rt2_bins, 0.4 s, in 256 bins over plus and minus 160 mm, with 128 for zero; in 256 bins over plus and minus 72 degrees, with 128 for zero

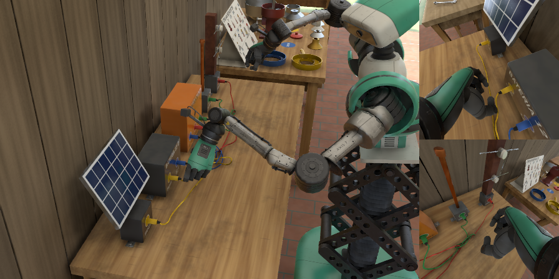R 515 -237 1025, 28 28 -92, 50 -86 -11, 15, tips 17 26 106, 17 68 108, 6 43 75, -10 40 67, -22 39 59. L 615 343 900, 40 -22 -89, 1 -97 24, 15, tips 17 -26 106, 17 -68 108, 6 -44 74, -10 -40 66, -21 -39 59. Base. Camera 262 1528 1807, 19 -82 -53, -97 -23 0

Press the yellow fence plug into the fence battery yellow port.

0 128 128 128 128 128 128 215 128 128 128 128 128 128 128 128 128 128 128 128 128 128 128 143 126 118 128 128 128 214 128 128 128 128 128 128 128 128 128 128 128 128 128 128 128 128 128 128
